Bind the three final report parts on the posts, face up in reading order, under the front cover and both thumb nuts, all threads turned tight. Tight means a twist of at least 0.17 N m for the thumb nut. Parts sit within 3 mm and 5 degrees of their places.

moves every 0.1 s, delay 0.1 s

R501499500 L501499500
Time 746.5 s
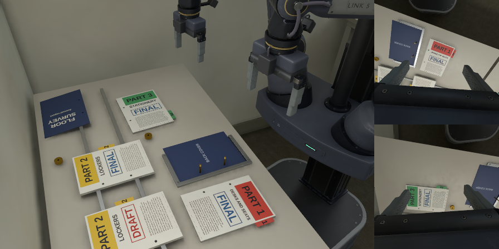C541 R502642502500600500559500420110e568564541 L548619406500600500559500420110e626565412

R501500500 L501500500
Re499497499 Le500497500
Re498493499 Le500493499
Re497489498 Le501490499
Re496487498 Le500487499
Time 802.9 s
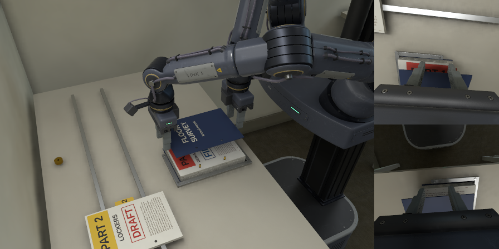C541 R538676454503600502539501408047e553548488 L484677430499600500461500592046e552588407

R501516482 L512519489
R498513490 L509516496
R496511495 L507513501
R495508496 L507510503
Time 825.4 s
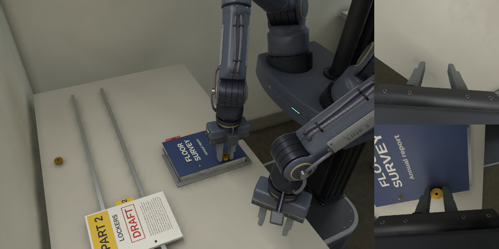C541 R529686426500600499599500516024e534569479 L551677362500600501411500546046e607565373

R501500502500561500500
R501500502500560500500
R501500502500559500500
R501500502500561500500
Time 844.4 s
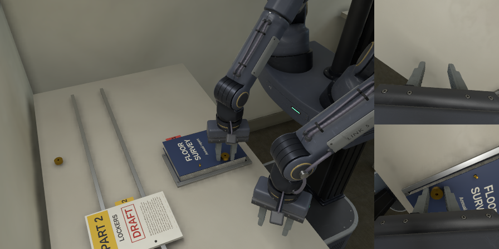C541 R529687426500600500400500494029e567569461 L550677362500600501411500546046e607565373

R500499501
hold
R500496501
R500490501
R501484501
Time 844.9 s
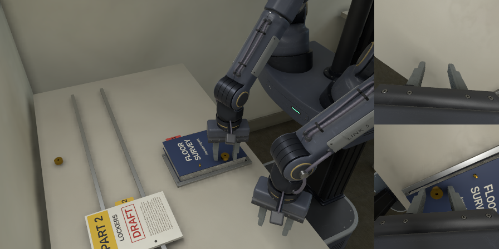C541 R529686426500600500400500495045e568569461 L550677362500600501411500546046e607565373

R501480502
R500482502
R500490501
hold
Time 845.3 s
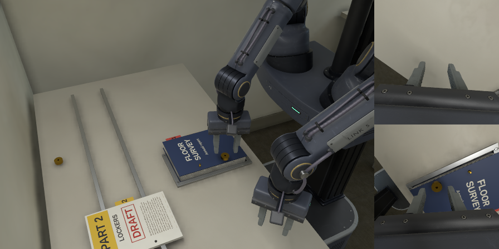C541 R529679427500600500400500495045e569564463 L551677362500600501411500546046e607565373

hold
hold
B502498503
B509491512
B519482525
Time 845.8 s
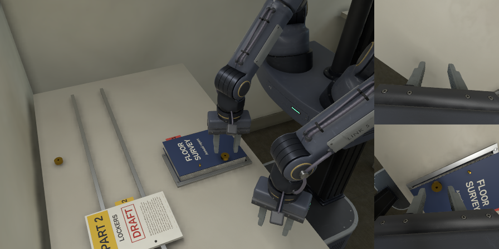C541 R529679426500600500400500495045e569564463 L551677362500600501411500546046e607565373

B529473538
B537467548
L500499501 B544462557
B547459561
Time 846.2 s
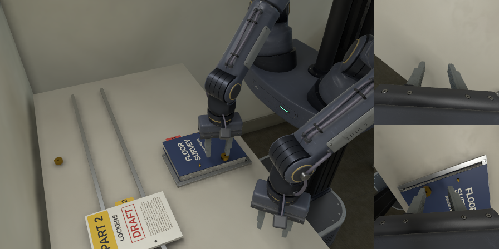C541 R523679423500600500401500487045e558564463 L550677361500600501408500538046e604565377

B547458562
B544461558
B541464553
B535469546
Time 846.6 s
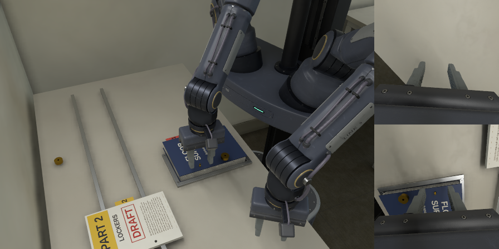C541 R509679412500600500405500467045e538564459 L548677357500600501402500519046e599565383

B526477534
B516485521
B506494509
hold
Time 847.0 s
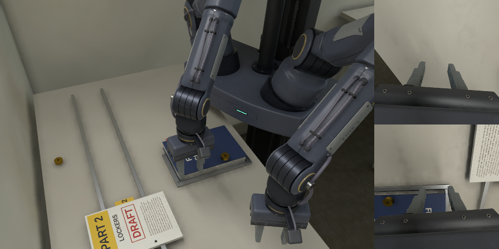C541 R503679405500600500410500457045e527564455 L548677354500600501400500508046e596564386

hold
hold
hold
hold
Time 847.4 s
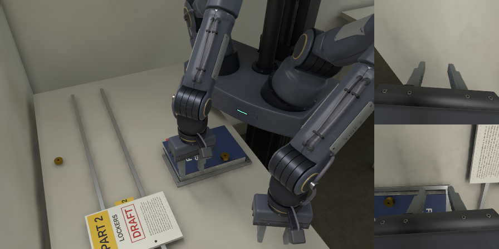C541 R504679405500600500410500457045e527564455 L549677354500600501400500508046e596565386

hold
R499499502
R491499503500496500500
R482500505500492500500
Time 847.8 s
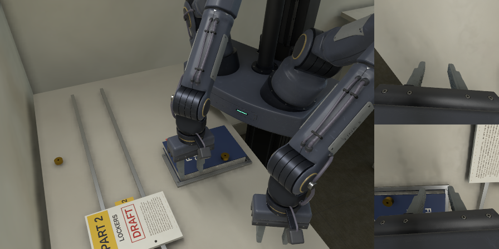C541 R503679405500600500410500456045e527564455 L548677354500600501400500508046e596565386

R471500508500488500500
R462500511500484500500
R450500513500478500500
R442500515500474500500
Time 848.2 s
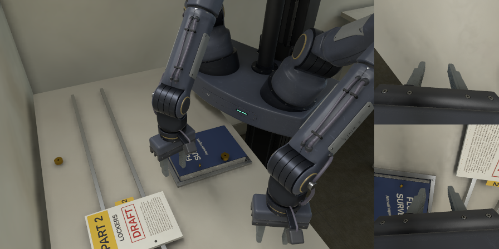C541 R489679409500600500421500439045e517563455 L548677354500600501400500508046e596565386

R439500516499474500500
R439501516499474500500
R440501516500473500500 L499499502
R438500516500473500500
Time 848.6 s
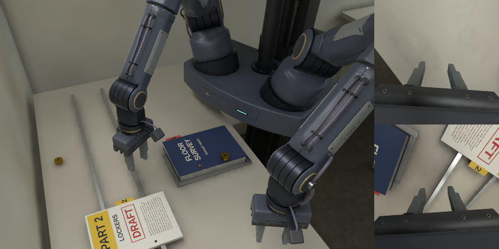C541 R463680415501600500450500413045e496562458 L548677354500600501400500508046e596565386

R440500516500473500500
R438500517500473501500
R438500516500473501500
R439501515500473500500
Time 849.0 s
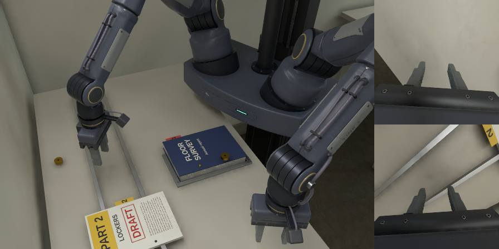C541 R437680421500600500488500401045e476566464 L548677354500600501400500508046e596565386

R440501516500473500500
R441502516500474500500
R450508514500478500500
R462515510499483500500 L500499501
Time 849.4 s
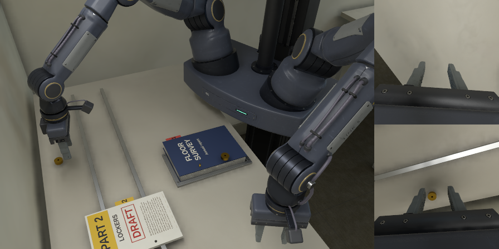C541 R411681427501600500526500404045e459575471 L548677354500600500400500508046e596565386

R479519505499490501500
R493518502
R500511500
R501504501500500500500
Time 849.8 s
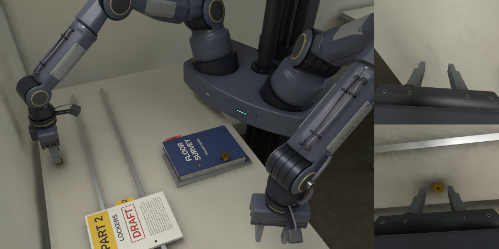C541 R403689429500600500538500408045e452585472 L548677354500600500400500508046e596564386

hold
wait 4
R501499500
L501499500
R501499501
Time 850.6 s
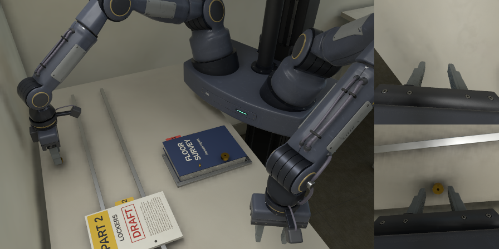C541 R403689429500600500538500408045e452586472 L548677354500600500400500508046e596565386

hold
hold
R501501500
R501504499
R501507499
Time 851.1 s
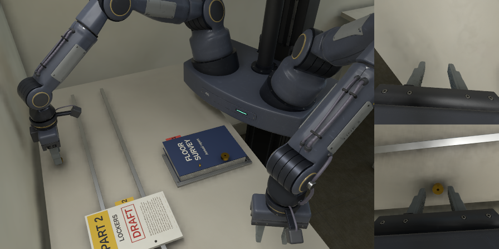C541 R404690429500600500538500408045e452586472 L548677354500600501400500508046e596565386

R501508500
R501507500
R500505501
R500502501
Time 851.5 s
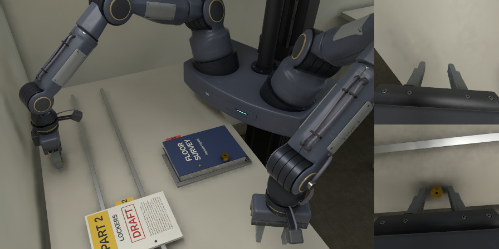C541 R404693428501600500538500408045e452588471 L548677354500600501400500508046e596565386

hold
R501499500500500501492
hold
R500499501500500500500
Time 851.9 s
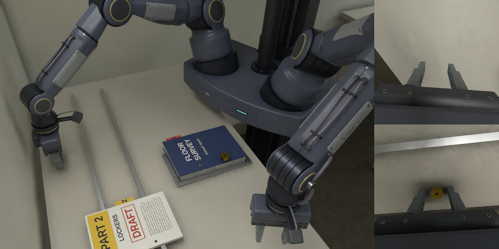C541 R404694428500600500538500408045e452589471 L548677354500600500400500508046e596565386

hold
hold
hold
R501499501500500500492
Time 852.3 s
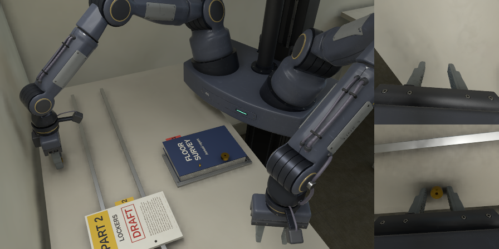C541 R404694428500600500538500408036e452589471 L548677354500600500400500508046e596565386

hold
R500499501500500500492
hold
R500499501500500500492
